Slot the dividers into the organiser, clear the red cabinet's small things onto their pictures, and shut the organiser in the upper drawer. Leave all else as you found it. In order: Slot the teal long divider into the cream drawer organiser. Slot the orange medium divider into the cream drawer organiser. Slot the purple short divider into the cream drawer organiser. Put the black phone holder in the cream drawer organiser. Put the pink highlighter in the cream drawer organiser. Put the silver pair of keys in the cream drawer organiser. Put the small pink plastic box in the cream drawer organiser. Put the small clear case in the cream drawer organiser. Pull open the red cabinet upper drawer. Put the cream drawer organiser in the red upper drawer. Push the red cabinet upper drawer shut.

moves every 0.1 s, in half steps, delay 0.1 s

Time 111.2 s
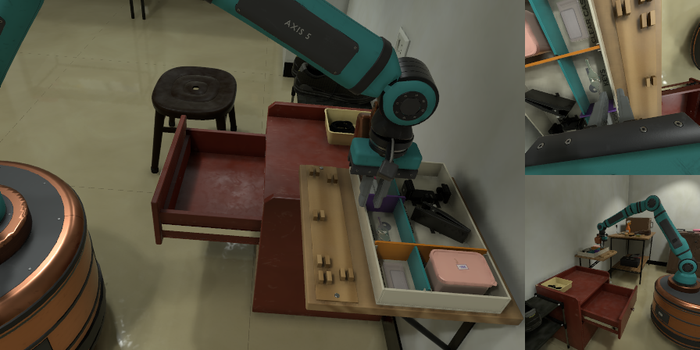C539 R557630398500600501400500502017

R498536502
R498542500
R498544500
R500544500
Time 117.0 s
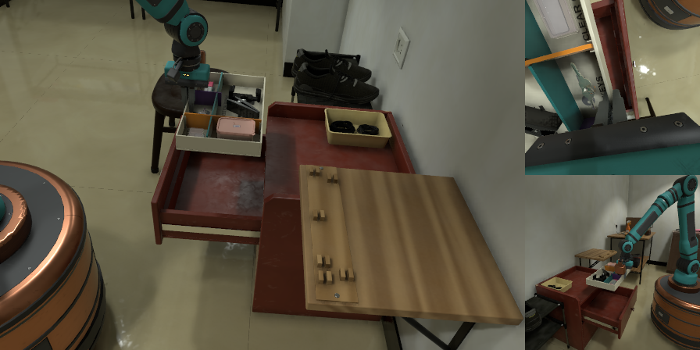C539 R456655508500600500400500502004

R496602504
R498602500
R500602500
R500600498
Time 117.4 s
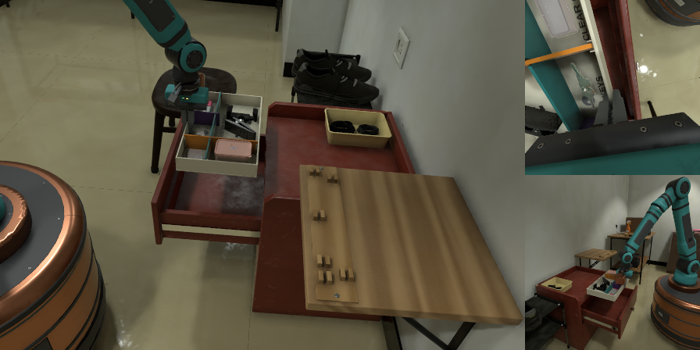C539 R455672509500600500400500502004

R500600498
R500600498
R500600498
R504598498
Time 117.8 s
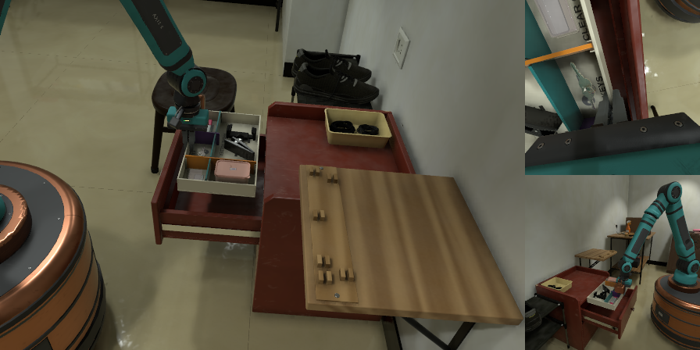C539 R455690509500600500400500502004

R510594498
R526580497
R540566497
R546554499
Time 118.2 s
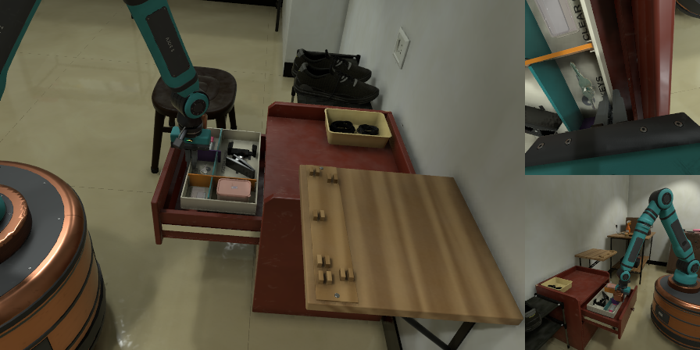C539 R458706509499600500400499502004

R542550499
R530550499
R518550498
R510542498
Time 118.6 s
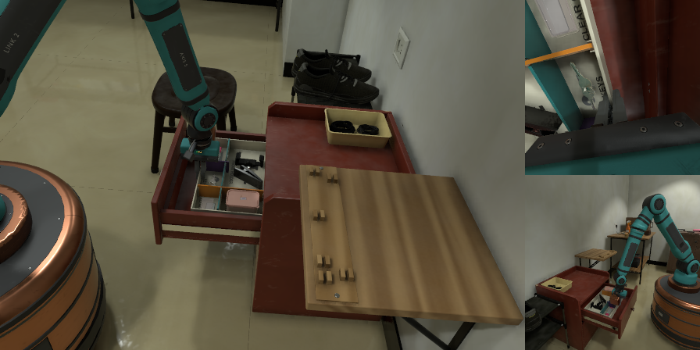C539 R464715508499600500400499502004

R504534498
R502518500
hold
hold
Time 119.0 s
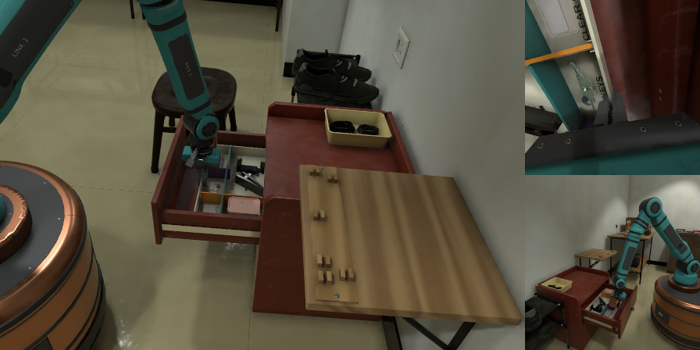C539 R465721508500600500400500502004

hold
hold
hold
R500494498
R502494496
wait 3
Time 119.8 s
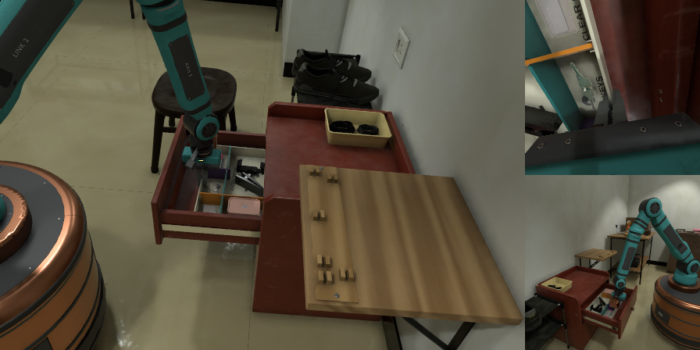C539 R465721508500600500400500502004

hold
R500496500
R500500500
R500504500
R500506500
R500506498
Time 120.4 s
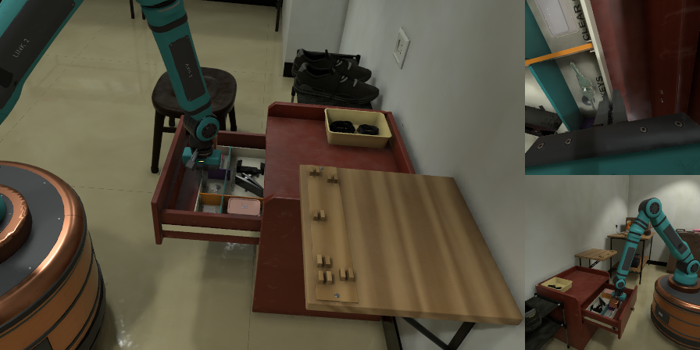C539 R465722508500600500400500502004

R500508498
R500508498
R500508500
R500508500
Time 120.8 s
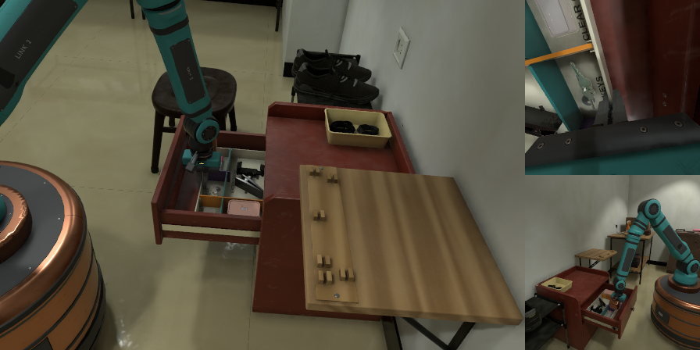C539 R465724508500600501400500502004

R500494500
hold
hold
R500494498
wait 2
R500498500500500500513
hold
